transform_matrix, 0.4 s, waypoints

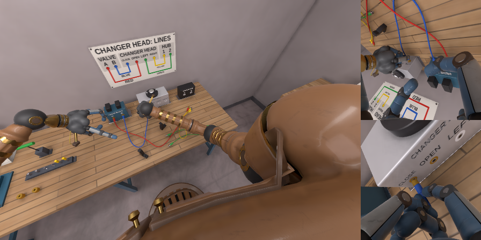R 792 -58 58, 66 -1 -75, -75 0 -66, 0, tips 0 27 138, 10 7 177, 0 -23 95, -12 7 178. L 664 207 212, 26 -56 -79, -32 72 -62, 26, tips 0 23 163, 146 0 158, 0 -22 163, -146 0 157. Base. Camera 99 -30 809, 52 -26 -81, -44 -90 0
right matrix: -0.004 -0.750 0.661 0.792 -1.000 0.000 -0.006 -0.058 0.004 -0.661 -0.750 0.058; gripper: 0.000; thumb: 0.000 0.027 0.138; index: 0.010 0.007 0.177; middle: 0.000 -0.023 0.095; ring: -0.012 0.007 0.178
left matrix: -0.910 -0.323 0.260 0.664 -0.415 0.717 -0.561 0.207 -0.005 -0.618 -0.786 0.212; gripper: 0.026; thumb: 0.000 0.023 0.163; index: 0.146 0.000 0.158; middle: 0.000 -0.022 0.163; ring: -0.146 0.000 0.157
base: 0.000 0.000 0.000

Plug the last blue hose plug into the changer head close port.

right matrix: -0.005 -0.743 0.669 0.801 -1.000 0.001 -0.007 -0.059 0.004 -0.669 -0.743 0.058; thumb: 0.000 0.034 0.122; index: -0.004 -0.004 0.168; middle: 0.000 -0.023 0.104; ring: 0.000 -0.001 0.171
left matrix: -0.910 -0.324 0.259 0.665 -0.414 0.717 -0.561 0.207 -0.004 -0.618 -0.786 0.211; thumb: 0.000 0.023 0.162; index: 0.145 0.000 0.158; middle: 0.000 -0.023 0.162; ring: -0.147 0.000 0.156
